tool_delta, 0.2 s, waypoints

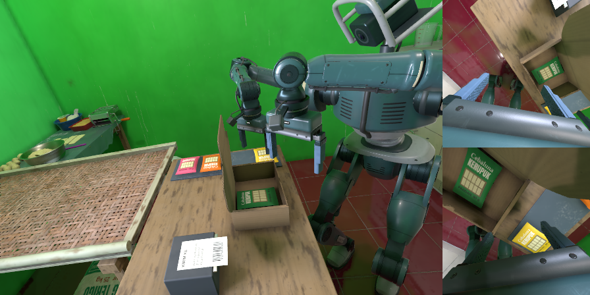R 52 411 745, 0 100 -1, -72 0 70, 99. L 119 311 472, 0 100 0, -67 0 74, 110. Base. Camera 531, -9 46 88, 98 18 0

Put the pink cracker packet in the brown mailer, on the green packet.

R470538502500499466500 L500500500500500500500 B500500500
